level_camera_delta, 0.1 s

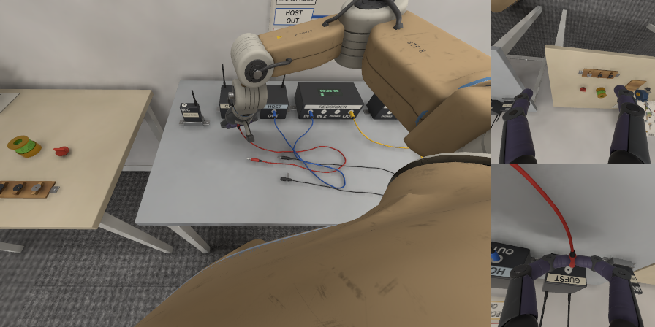R -27 469 455, -15 88 46, -95 0 -30, 5, tips 0 -12 130, 0 10 130. L -557 325 64, -8 87 49, -99 0 -16, 126, tips 0 75 146, 0 -74 147. Base. Head -29 57. Camera 524, 0 84 54, 100 0 0

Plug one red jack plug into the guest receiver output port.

R488506511500523500495t500516488i500475481 L500500500500500500500 B500500500
